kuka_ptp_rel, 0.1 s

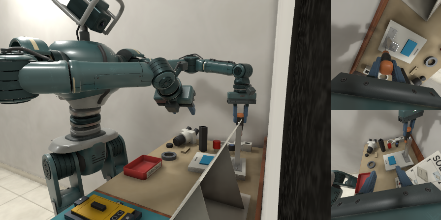R joints 83 25 -86 91 -56 51 -53, 438 89 295, -19 79 -59, 97 24 1, 54. L joints 96 56 -104 75 96 -82 -44, 528 399 213, -1 0 -100, -88 -47 1, 29. Torso joints 493. Base. Camera 793 -459 418, -61 77 -18, 79 62 -2

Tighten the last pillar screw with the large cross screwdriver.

L: PTP_REL {A1 -0.38, A2 0.20, A3 0.49, A4 0.01, A5 -0.21, A6 -0.03, A7 11.02}
L: GRIP(1.4)
